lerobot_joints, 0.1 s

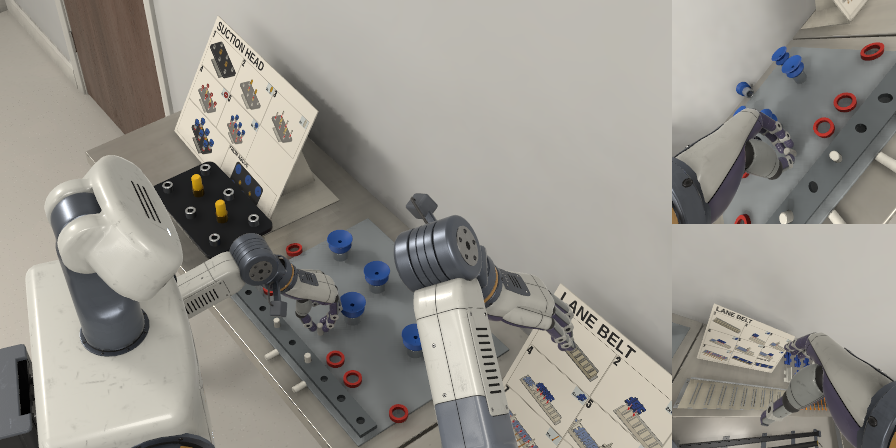R joints 100 34 -58 110 -106 112 -113, 500 -118 519, 0 0 -100, 100 0 0, 96, tips 15 -12 123, 21 106 124, 4 106 125, -13 107 122, -28 104 102. L joints -23 16 22 121 29 -67 -11, 377 369 29, 0 0 -100, -100 1 0, 7, tips 15 -35 124, 24 -57 125, 6 -57 125, -10 -40 66, -21 -39 59. Torso joints 841. Base. Camera 122 -775 1445, 18 69 -70, 96 -28 -3
{"right_j1.pos": 100.4, "right_j2.pos": 33.5, "right_j3.pos": -57.8, "right_j4.pos": 109.6, "right_j5.pos": -106.4, "right_j6.pos": 112.1, "right_j7.pos": -113.5, "right_grip.pos": 100, "right_thumb_x.pos": 15.0, "right_thumb_y.pos": -12.0, "right_thumb_z.pos": 123.1, "right_index_x.pos": 21.1, "right_index_y.pos": 105.6, "right_index_z.pos": 124.2, "right_middle_x.pos": 4.0, "right_middle_y.pos": 106.3, "right_middle_z.pos": 125.3, "right_ring_x.pos": -12.5, "right_ring_y.pos": 106.7, "right_ring_z.pos": 121.6, "right_little_x.pos": -28.1, "right_little_y.pos": 104.4, "right_little_z.pos": 102.2, "left_j1.pos": -22.6, "left_j2.pos": 15.7, "left_j3.pos": 21.5, "left_j4.pos": 120.8, "left_j5.pos": 29.5, "left_j6.pos": -66.5, "left_j7.pos": -11.1, "left_grip.pos": 8, "left_thumb_x.pos": 15.2, "left_thumb_y.pos": -34.8, "left_thumb_z.pos": 124.0, "left_index_x.pos": 23.6, "left_index_y.pos": -57.2, "left_index_z.pos": 125.4, "left_middle_x.pos": 5.9, "left_middle_y.pos": -57.0, "left_middle_z.pos": 125.3, "left_ring_x.pos": -9.7, "left_ring_y.pos": -40.1, "left_ring_z.pos": 66.0, "left_little_x.pos": -21.2, "left_little_y.pos": -38.8, "left_little_z.pos": 59.3, "t1.pos": 840.9, "forward.pos": 0.0, "left.pos": 0.0, "turn_left.pos": 0.0}

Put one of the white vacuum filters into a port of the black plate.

{"right_j1.pos": 100.4, "right_j2.pos": 33.5, "right_j3.pos": -57.8, "right_j4.pos": 109.6, "right_j5.pos": -106.4, "right_j6.pos": 112.1, "right_j7.pos": -113.5, "right_grip.pos": 100, "right_thumb_x.pos": 14.9, "right_thumb_y.pos": -12.0, "right_thumb_z.pos": 123.1, "right_index_x.pos": 21.1, "right_index_y.pos": 105.6, "right_index_z.pos": 124.3, "right_middle_x.pos": 3.9, "right_middle_y.pos": 106.3, "right_middle_z.pos": 125.3, "right_ring_x.pos": -12.6, "right_ring_y.pos": 106.7, "right_ring_z.pos": 121.6, "right_little_x.pos": -28.2, "right_little_y.pos": 104.3, "right_little_z.pos": 102.2, "left_j1.pos": -22.6, "left_j2.pos": 15.7, "left_j3.pos": 21.5, "left_j4.pos": 120.8, "left_j5.pos": 29.4, "left_j6.pos": -66.5, "left_j7.pos": -11.0, "left_grip.pos": 2, "left_thumb_x.pos": 15.1, "left_thumb_y.pos": -36.6, "left_thumb_z.pos": 124.0, "left_index_x.pos": 23.5, "left_index_y.pos": -54.0, "left_index_z.pos": 125.3, "left_middle_x.pos": 6.4, "left_middle_y.pos": -54.5, "left_middle_z.pos": 125.2, "left_ring_x.pos": -9.8, "left_ring_y.pos": -40.1, "left_ring_z.pos": 65.3, "left_little_x.pos": -20.9, "left_little_y.pos": -38.8, "left_little_z.pos": 59.4, "t1.pos": 840.8, "forward.pos": 0.0, "left.pos": -0.1, "turn_left.pos": 0.0}
